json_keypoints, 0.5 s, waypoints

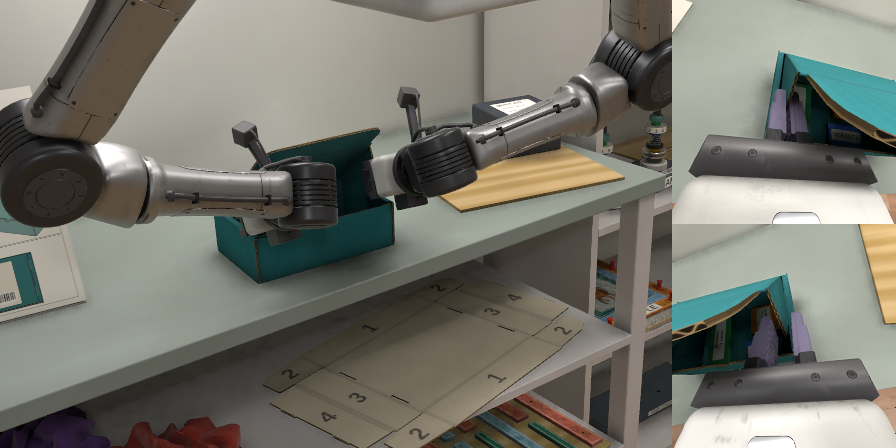R 333 -94 99, 91 -9 -41, -11 -99 -4, 20. L 360 97 93, 91 -6 -42, -5 -100 4, 2. Base. Camera -766 697 603, 77 -50 -39, -56 -83 -5
{"right": {"points": [224.4, -83.9, 148.0, 335.7, -74.6, 99.9, 331.2, -114.2, 98.3]}, "left": {"points": [251.3, 104.3, 143.1, 359.7, 86.3, 93.6, 360.8, 108.2, 92.8]}, "base": [0.0, 0.0, 0.000]}

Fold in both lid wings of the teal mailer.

{"right": {"points": [191.8, -152.9, 186.6, 298.4, -137.2, 130.1, 298.6, -177.0, 133.5]}, "left": {"points": [250.0, 103.4, 141.9, 358.8, 86.4, 93.3, 359.8, 106.4, 92.6]}, "base": [0.1, 0.1, 0.000]}
